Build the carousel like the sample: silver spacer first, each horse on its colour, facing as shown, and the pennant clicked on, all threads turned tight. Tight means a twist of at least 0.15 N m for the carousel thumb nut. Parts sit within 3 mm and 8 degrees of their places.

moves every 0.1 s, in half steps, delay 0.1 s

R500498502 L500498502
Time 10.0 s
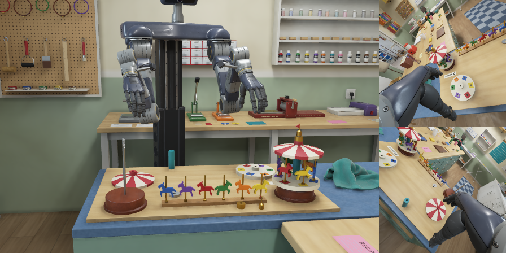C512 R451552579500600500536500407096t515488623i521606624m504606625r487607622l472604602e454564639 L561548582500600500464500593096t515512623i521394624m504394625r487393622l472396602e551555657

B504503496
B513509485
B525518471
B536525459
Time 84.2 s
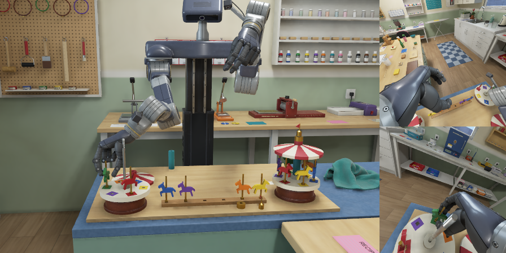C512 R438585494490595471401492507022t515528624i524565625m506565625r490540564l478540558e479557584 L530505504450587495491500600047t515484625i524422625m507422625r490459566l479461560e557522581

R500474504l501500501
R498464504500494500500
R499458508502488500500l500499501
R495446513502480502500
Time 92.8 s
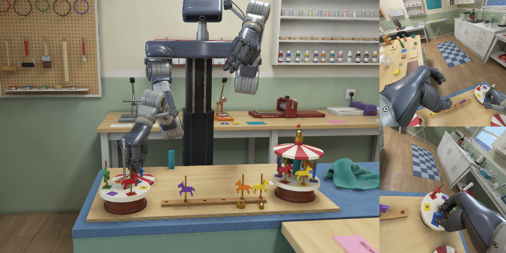C512 R460584503503600491448494415002t515538624i524556625m506556625r490542556l478542551e483572598 L530505504450587495491500600047t515484625i524422625m507422625r490459566l479461560e557522581

hold
hold
Rt501511496i499494498m500494497
Rt500502500i500499500m500499500
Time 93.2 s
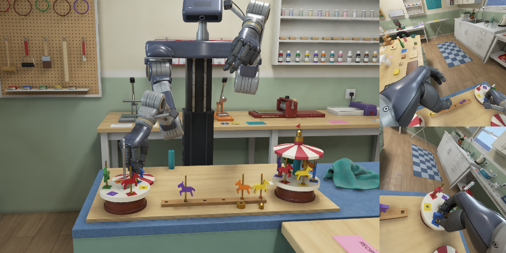C512 R460585503503600491448494415003t515538624i524556625m506556625r490542556l478542551e482572599 L530505504450587495491500600047t515484625i524422625m507422625r490459566l479461560e557522581

Rt500499500i500501500m500501500
Rt500498500i500503500m500503500
Rt500497500i500504500m500504500
Rt500494500i500506500m500506500r500499501l500499501
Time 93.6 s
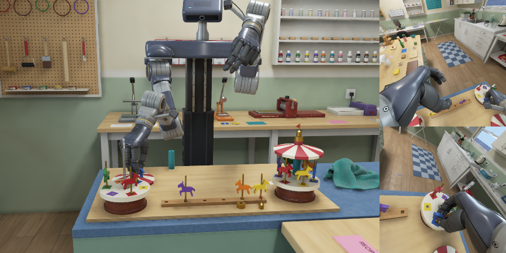C512 R460585503503600491448494415008t514536624i524558625m506558625r490542556l478542551e482572599 L530505504450587495491500600047t515484625i524422625m507422625r490459566l479461560e557522581

Rt500493500i500506500m500506500r500497503l500500503
Rr500498506l500499504
Rl501497504
Ri500501500m500501500l501498504
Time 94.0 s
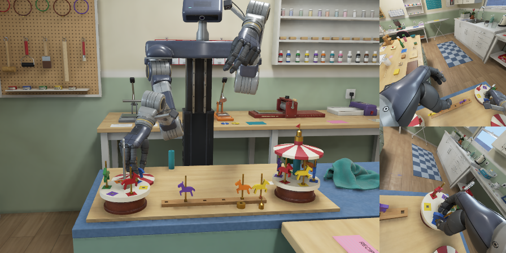C512 R460585503503600491448494415021t514529624i524565625m506565625r490540561l478541555e482572599 L530505504450587495491500600047t515484625i524422625m507422625r490459566l479461560e557522581

Rr500500502l501499503
Rr500500502
R502494502r500500502l500500502
R502484502r500500502
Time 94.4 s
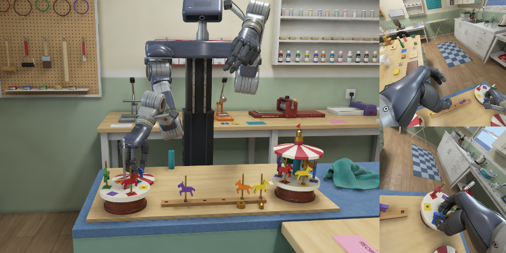C512 R460585503503600491448494415022t514528624i524565625m506565625r490540564l479539558e482572599 L530505504450587495491500600047t515484625i524422625m507422625r490459566l479461560e557522581

R508474501r500500502
R520472498
R536470495
R557468491
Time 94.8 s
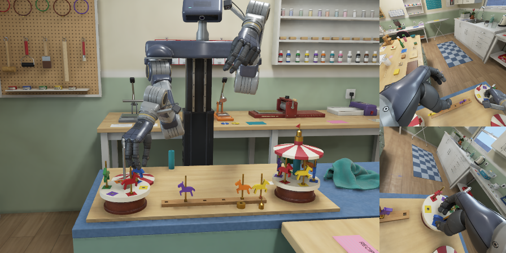C512 R463580502503600491448494415022t514528624i524565625m506565625r490540566l478539559e483570597 L530505504450587495491500600047t515484625i524422625m507422625r490459566l479461560e557522581

R575470489500496502500
R591480490500488502500
R600492491500480504500
R604504494500472504500e530488503
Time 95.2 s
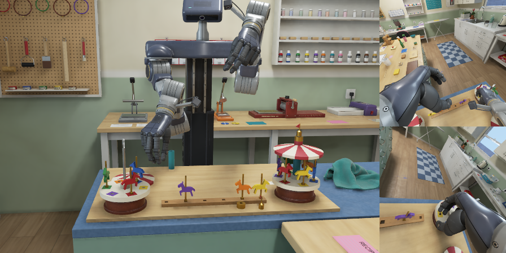C512 R481575499502600492454494412022t514528624i524565625m506565625r490540566l478539559e489566595 L530505504450587495491500600047t515484625i524422625m507422625r490459566l479461560e557522581

R604510496500470504500
R604512496502470504500
R602512497502468504500
R602512497500468504500
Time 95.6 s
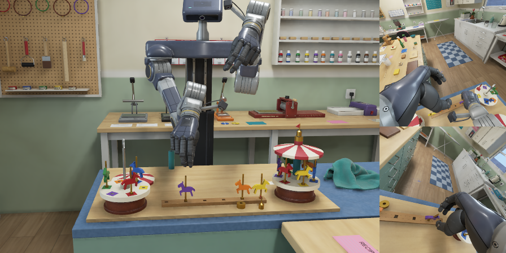C512 R504577498500600494475494403022t514528624i524565625m506565625r490540566l478539559e495564596 L530505504450587495491500600047t515484625i524422625m507422625r490459566l479461560e557522581

R602514497500470504500
R602516499500472504500
R599520501500476504500
R593522503500482502500
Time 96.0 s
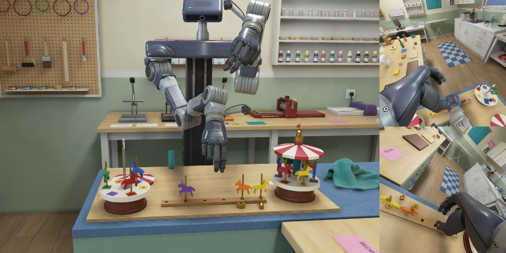C512 R523581497498600494495494400022t514528624i524565625m506565625r490540566l478539559e500560595 L530505504450587495491500600047t515484625i524422625m507422625r490459566l479461560e557522581

R581524507500488500500
R563522506500492500500
R543522504
R520524504500498500500
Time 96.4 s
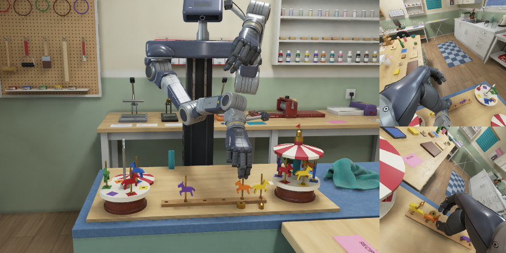C512 R543587498497600495506495400022t514528624i524565625m506565625r490540566l478539559e504555594 L530505504450587495491500600047t515484625i524422625m507422625r490459566l479461560e557522581

R506522503500498500500
R500512502
hold
hold
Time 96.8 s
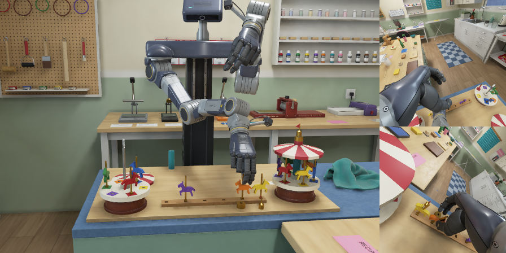C512 R545591498496600495507495400022t514528624i524565625m506565625r490540566l478539559e505554594 L530505504450587495491500600047t515484625i524422625m507422625r490459566l479461560e557522581

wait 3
R496498502
R494498503
hold
hold
